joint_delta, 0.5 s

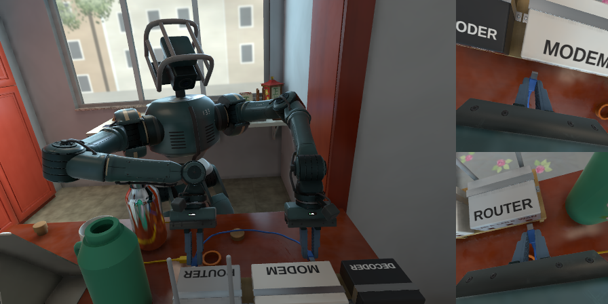R joints 99 35 -107 109 -119 85 107, 515 -169 73, 47 -26 -84, -48 -88 0, 14. L joints 105 9 -128 55 -57 57 6, 642 81 71, 22 -14 -97, -49 -87 1, 14. Torso joints 268. Base. Camera 972 -292 533, -83 42 -37, 48 88 -6

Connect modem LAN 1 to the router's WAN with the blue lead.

R497503501475499487477487 L499499500498500501499487
